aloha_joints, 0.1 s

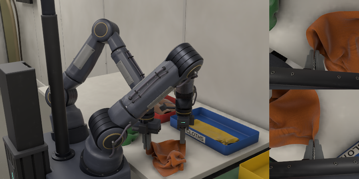R joints 11 41 27 105 -49 55 -91, 446 -155 847, -3 -2 -100, 69 73 -3, 3. L joints -46 49 8 108 -28 41 111, 292 -108 848, 1 -2 -100, 56 -83 3, 3. Torso joints 481. Base. Camera -397 -1056 1504, 52 79 -33, 83 -56 -2
[-0.808, 0.863, 0.143, 1.891, -0.497, 0.712, 1.937, 0.02, 0.200, 0.712, 0.478, 1.838, -0.849, 0.962, -1.581, 0.02, 0.481, 0.000, 0.000, 0.000]

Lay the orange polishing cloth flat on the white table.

[-0.802, 0.818, 0.163, 1.873, -0.470, 0.776, 1.912, 0.03, 0.199, 0.672, 0.504, 1.820, -0.806, 1.014, -1.611, 0.03, 0.481, 0.000, 0.000, 0.000]
